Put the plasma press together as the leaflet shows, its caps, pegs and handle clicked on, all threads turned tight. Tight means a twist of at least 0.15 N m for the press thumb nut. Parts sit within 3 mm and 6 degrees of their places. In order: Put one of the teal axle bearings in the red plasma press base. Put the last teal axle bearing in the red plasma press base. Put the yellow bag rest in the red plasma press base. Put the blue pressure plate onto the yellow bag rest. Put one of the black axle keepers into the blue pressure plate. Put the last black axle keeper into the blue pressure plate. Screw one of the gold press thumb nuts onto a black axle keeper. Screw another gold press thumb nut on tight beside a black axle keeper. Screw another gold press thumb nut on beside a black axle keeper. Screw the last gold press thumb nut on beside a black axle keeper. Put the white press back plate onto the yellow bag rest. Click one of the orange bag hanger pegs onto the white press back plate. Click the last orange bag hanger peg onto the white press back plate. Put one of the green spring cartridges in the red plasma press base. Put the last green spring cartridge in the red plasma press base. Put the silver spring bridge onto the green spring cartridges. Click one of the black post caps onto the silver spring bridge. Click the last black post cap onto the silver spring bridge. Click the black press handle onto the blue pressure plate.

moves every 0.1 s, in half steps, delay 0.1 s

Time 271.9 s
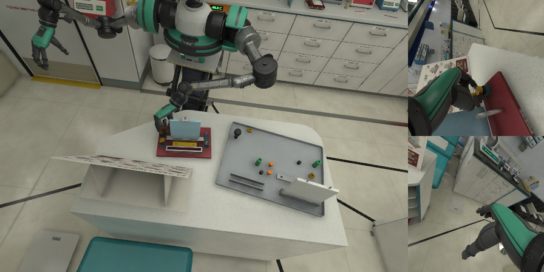C556 R343662453500600500455500411096t515488623i521606624m504606625r487607622l472604602e375670534 L465705391507582443599503515005t517466623i515436625m506456567r491460559l479460554e567637422

L499498510503518501500t499482494i504524490r499499498
Lt499483494i504523491m500499498l500499499
Lt498485494i504522491r499499499l500499499
Lt498485495i504521492m500499499r500498499
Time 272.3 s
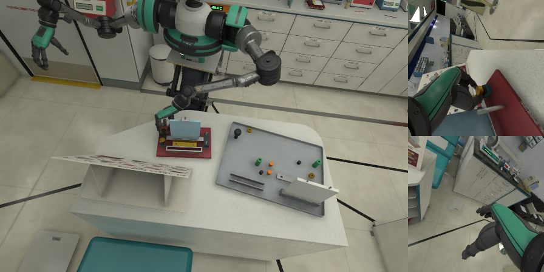C556 R343663453500600500455500411096t515488623i521606624m504606625r487607622l472604602e375670534 L465705391497582444600503499005t516467623i515437625m507456563r490459557l478459552e569634423

L499500513500502500500t499489497i503516495r500499500
L499498513t500496499i501505499r500501500
Lt501500500i500499500
Lt500501500
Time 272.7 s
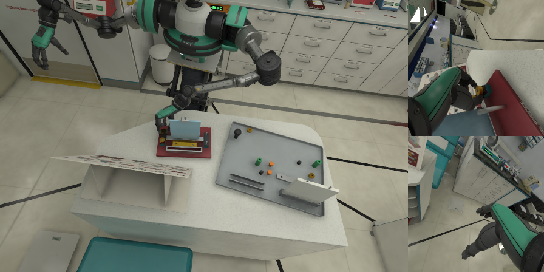C556 R343663453500600500455500411096t515488623i521606624m504606625r487607622l472604602e375670534 L465705391497582443600503499007t516468623i515436626m507455563r490459556l478458551e569635423

L498498508502500499500t500501500i500500499m500501501
L499498503502492499500t500501499i500500499
L498500501500482500500t500504500i500496500m500500502r500500502l500501501
L496500501500466500500t500506500m500500502r500501504l500502504
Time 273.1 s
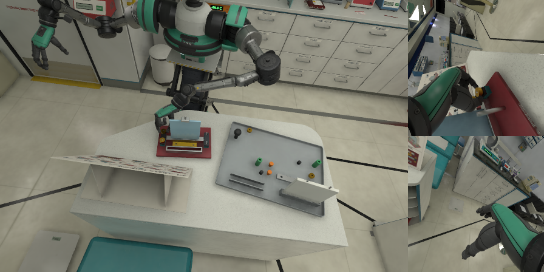C556 R343662453500600500455500411096t515488623i521606624m504606625r487607622l472604602e375670534 L465705393499583444600503502011t516471623i515433625m507456563r490459556l478458551e569635423

L494500499500452500500t500505501m500501506r500501507l501503504
L494498499498444501500m500501507l501501505
L492498498497442499500m500500503r500500504e436516487
L492500498499442498500m500500502l500500503
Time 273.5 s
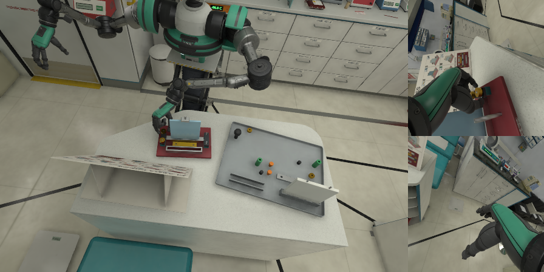C556 R343662453500600500455500411096t515488623i521606624m504606625r487607622l472604602e375670534 L464705393518583447593503537018t515476624i515430626m507457570r490460563l479461556e561640421

L494500499499446498500m500500502r500500502
L497498499499460498500m500501503l500500502
L497498499499474498500m500500502
L499500498500486500500m500499502
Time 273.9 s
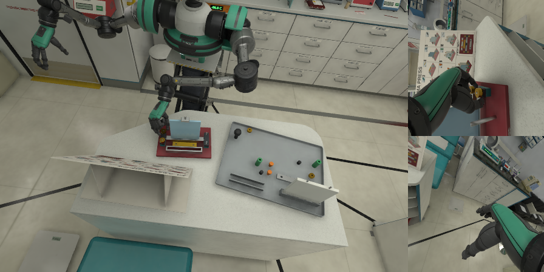C556 R343663453500600500455500411096t515488623i521606624m504606625r487607622l472604602e375670534 L464705393535583457575503566018t515476624i515430626m507458572r490460566l478461559e548643419

L500500500
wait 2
L500498500
L502498499498502501500t499498500i500505500
Lt499495500i500507500
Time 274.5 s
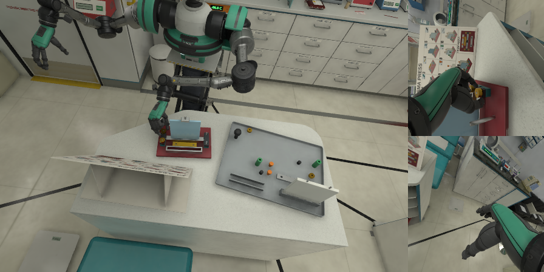C556 R343662453500600500455500411096t515488623i521606624m504606625r487607622l472604602e375670534 L464705393537583458572503569018t515476624i515430626m507457574r490460566l478461560e546644419

L500500500i501507499
Lt500496500i500505499
L500500500500502500500t500496500i500502500
L501500502500514500500t501494499i501507499e512488499
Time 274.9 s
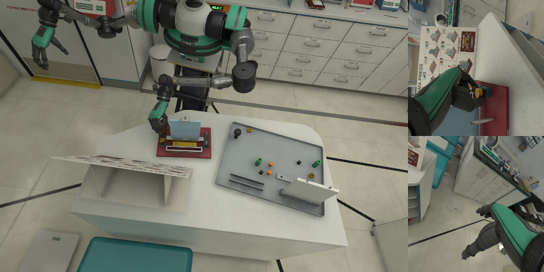C556 R343662453500600500455500411096t515488623i521606624m504606625r487607622l472604602e375670534 L464705392536583457572504569011t515472624i515436625m507456574r490460566l478461560e546644419

L504500502500526500500t502483495i503518494m500500498r500499498l501500498
L504500502500532500500t503472489i505528487m500500497r500500497
L504500502500536500500t503475490i505526488m500500497r500500497l501500497
L504500502500538500500t501478492i504523490m500500497r500500497
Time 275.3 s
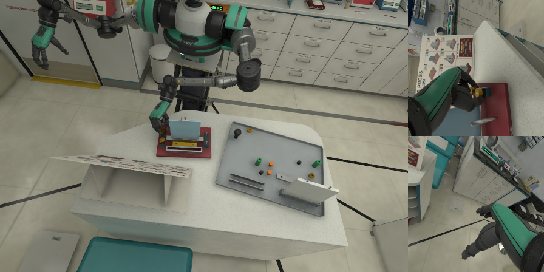C556 R343662453500600500455500411096t515488623i521606624m504606625r487607622l472604602e375670534 L464705392529582452583504556008t516470624i516438625m507456572r490460564l479461558e552641420

L502500503500538500500m500500497r500500497l501500498
L502500503500536500500t498480493m500500497r500500497l500500498
L502500503501538502500m500500497r500500497l500500498
L502502503503538501500e534484508
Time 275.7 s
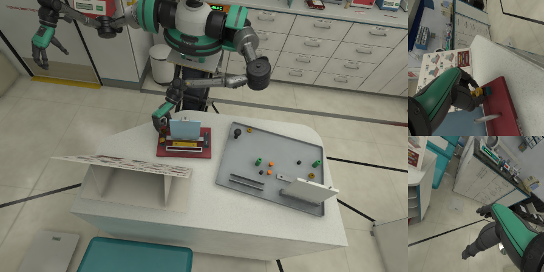C556 R343662453500600500455500411096t515488623i521606624m504606625r487607622l472604602e375670534 L464705392516582445595503532007t519469623i517436626m507456568r490460561l479461555e561640421

L504502502502538499500t495480493i503526490m500500497r500499498l500499498
L504500495500534500500t497479492i502525489m500500497r500499498l500499498
L504500492501528502500t497477491i502526488
L504500492500516500500t497478492i500525489m500499498r500499499l500499499
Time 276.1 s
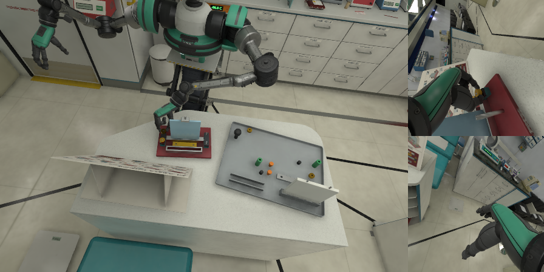C556 R343662454500600500455500411096t515488623i521606624m504606625r487607622l472604602e375670534 L464705394502582443600503507006t518469623i518438625m507456565r490460558l479460553e568636423

Lt499477491i497517492l500499499
Lt500475490i498520490r499499499
Lt500477491i499519491r499499499l500499499
Lt500485495i501514494
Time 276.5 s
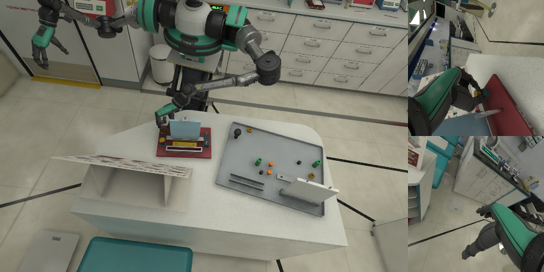C556 R343662454500600500455500411096t515488623i521606624m504606625r487607622l472604602e375670534 L464705395496583444600503497002t517467623i519443624m507455563r490459557l478459552e569635423

Lt500496499i501505499r501500500
Lt500502500i501500500l500501501
Lt499502500i501499500
L502496484498496501500t499502500i501499500
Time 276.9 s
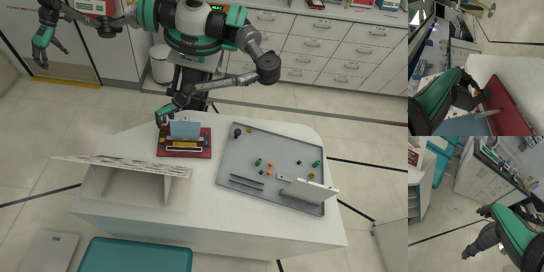C556 R343662454500600500455500411096t515488623i521606624m504606625r487607622l472604602e375670534 L464705395496583444600503496003t518467623i518442624m507455563r490458556l478458551e569635423

L502496484498488501500t498502500i500498500
L500498486497478499500t497506500i499494500m500501502r500501502l501500501
L498500487497464499500t497507501i498491501m500501506r499501504l501501504e473512492
L498500489500450500500t496508501i497490501m500502507
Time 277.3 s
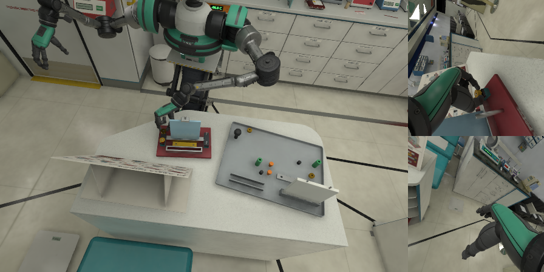C556 R343662453500600500455500411096t515488623i521606624m504606625r487607622l472604602e375670534 L464705394498583444600503501007t518470623i519440624m507455563r491458556l478459552e568637423

L493500497500444500500t498504501i496493500m499501507r500501506l500501502
L493498500499442498500t500501501i498498500m499500505l500500502
L494498499497442499500i499501500m500499504r500500504
L494498499497446499500l500500502e431512493
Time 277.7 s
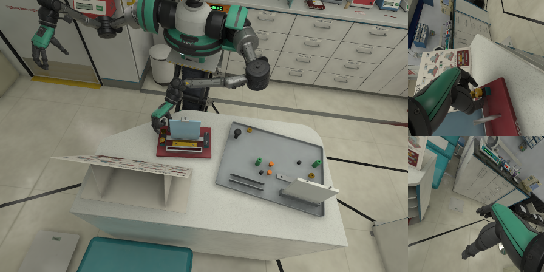C556 R343662453500600500455500411096t515488623i521606624m504606625r487607622l472604602e375670534 L464705393521583448591503542020t514477624i515428625m506457572r490460563l478460556e558641420

L496498498500458500500t500499500r500500502l500500502
L498498497500472500500r500500501
L500500500
L501498502497496499500l501501501
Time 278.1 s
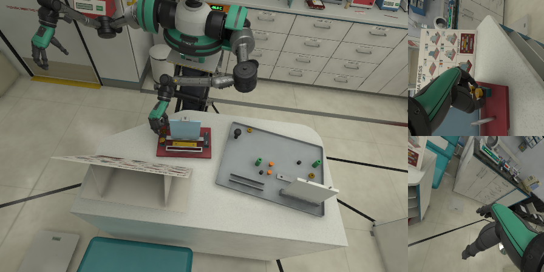C556 R343663453500600500455500411096t515488623i521606624m504606625r487607622l472604602e375670534 L463705393535583456575503566018t515477625i515430625m507456574r490460566l478460558e547643419

L500498500
L500500500500500500500
L502500499t500497500i500502500
L509500489t500496499i500503499
